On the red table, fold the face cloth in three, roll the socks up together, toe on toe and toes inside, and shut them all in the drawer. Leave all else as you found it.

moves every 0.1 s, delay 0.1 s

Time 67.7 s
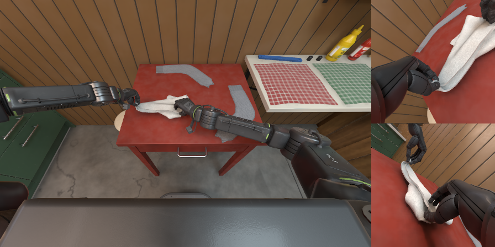C557 R489632351466587537442450564019t513523604i517554605m504555605r490553602l477557592e586597289 L437628357503600508466509406001t515464603i518451605m503451605r489457602l477454592e383551283 E500557

Rt500504500
R502500498t500504499i500497499m500499500r500495500l500494500
Rt500509497i500494498m500498499r500494500l500494500
Rt501514495i500491497m500496498
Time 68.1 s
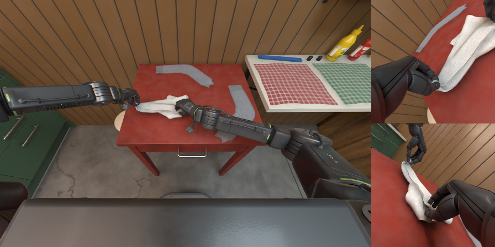C557 R489632350466587537442450564010t513527604i517550605m504551605r490550603l476551592e586597289 L437628357503600508466509406001t515464603i518451605m503451605r489457602l477454592e383551283 E500557

hold
hold
Rr500499500l500499500
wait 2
R504476497496501497500t501509497r500499500 L503478493499503501500e497491494
R507454494491503493500 L505458488497505501500e493481488
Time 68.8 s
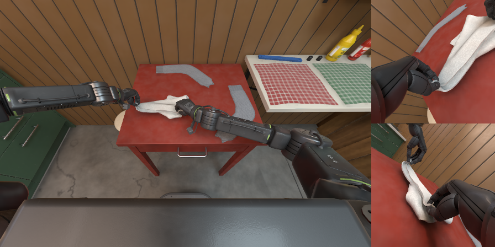C557 R489632350466587537442450564002t513533602i518547604m503549604r490545602l476546592e586597289 L437628357503600508466509406001t515464603i518451605m503451605r489457602l477454592e383551283 E500557

R510436491487504490500m500497499e510441531 L506440483496507502500
R511430488485503488500i499493498l500499500e507435531 L507434480495508502500
R511427488485503488500e502434528 L508432480495508503500
R511426488485503487500t501509497m500498500r500499500e498436524 L508432480495509503500
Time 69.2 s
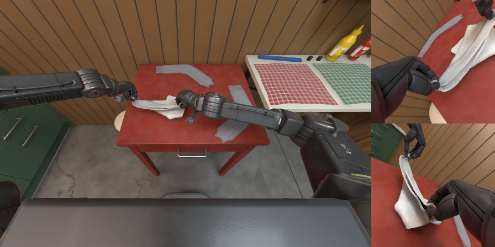C557 R492616348475592528441462571001t513534603i518547605m503547604r490544602l476546592e589583296 L439613353502600505461506408000t515464603i518451605m503451605r489457602l477455592e380544278 E500557

R511426488484503487500e495439520 L508432480494509503500
R511426488484503487500i500493498m500498500l501499500e492436517 L508431479494509503500
R511426487484503487500t501510496r500499500e490429513 L508430479494509502500e501485494
R511426487485503488500t501511496i500492497m500497499e489420507 L508431478494509502500e502479492
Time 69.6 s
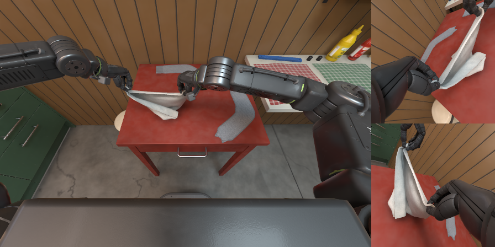C557 R496594345488598513440482578001t513533603i518547605m503547604r490543602l477545592e588564303 L441592348499600500453499412000t515464603i518452605m503451605r489457602l477455592e379537273 E500557

R510430483485502488500i499492497l500499500e489419500 L507436475494508503500e503478493
R509438477486502489500e489424494 L507444471494507503500e503478492
R507453467488502490500r500499500e492434488 L505457462494505504500e500483488
R504467457489502492500l500499500e495442484 L504470454493503504500e497488484
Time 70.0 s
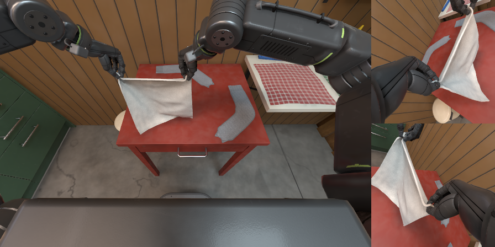C557 R499572340501600498441502581000t513534603i518546605m503546604r490542602l477544592e586540304 L443572340496600494446493416001t515464603i518452605m503451606r489457602l477455592e379531270 E500557

R502480448491501493500e497447480 L503481446492502505500e493494481
R501488443491500494500e497447476 L502489442492501505500e492498480
R501493441492500494500e497453476 L502493439492501506500
R501497442492500495500e496465481 L501497441492500506500l500501500
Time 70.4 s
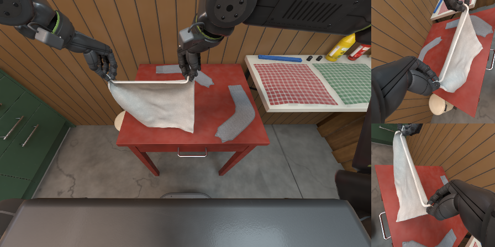C557 R500564325509599487443515581000t513534603i518546605m503546604r490541602l477543592e585522299 L444564325491599488444485419001t515464603i518452605m503451606r489457602l477455592e377528264 E500557

R501508451493500496500 L501508451493500505500
R501520463495500497500 L501520464494500503500
R501535478 L501535478496500502500
R501545490 L501545490
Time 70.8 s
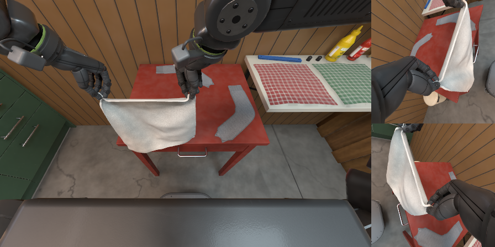C557 R500565310513597481444523579000t513534603i518546605m503546604r490541602l477543592e584513295 L444566309486597481445477420001t515464603i518452605m503450606r489457602l477455592e375530259 E500557

R501549501500500500500 L501549500500500500500
R502548510502500501500 L500547511502500498500
R502541527505500504500e502523511 L500540528506500496500
R502534544509500506500e507524509 L500533544509500494500
